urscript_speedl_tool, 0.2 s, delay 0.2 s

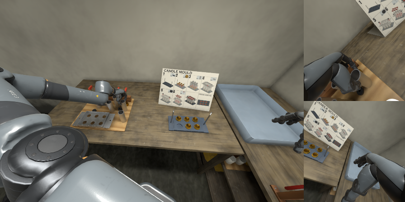R 504 349 182, 1 100 -1, 32 1 95, 96, tips 17 -13 122, 29 106 123, 6 107 125, -18 107 121. L -222 538 543, 1 100 -1, -33 -1 -94, 20, tips 16 -21 123, 26 -70 125, 6 -44 73, -13 -40 64. Base. Head 27 45. Camera 647, 0 70 71, 100 0 0

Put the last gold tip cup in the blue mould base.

speedl(in_tool([0.000, 0.000, 0.000, 0.00, 0.00, 0.00]), a=5) # right
rq_move(0) # right
set_thumb([0.000, 0.000, 0.000]) # right
set_index([0.000, 0.000, 0.000]) # right
set_middle([0.000, 0.000, 0.000]) # right
set_ring([0.000, 0.000, 0.000]) # right
speedl(in_tool([-0.009, 0.046, -0.082, 0.00, 0.00, 0.00]), a=5) # left
rq_move(245) # left
set_thumb([0.000, 0.000, 0.000]) # left
set_index([0.000, 0.006, -0.001]) # left
set_middle([0.000, 0.000, -0.008]) # left
set_ring([0.000, 0.000, 0.000]) # left
set_base([0.000, 0.000, 0.00])
set_head([0.00, 0.00])
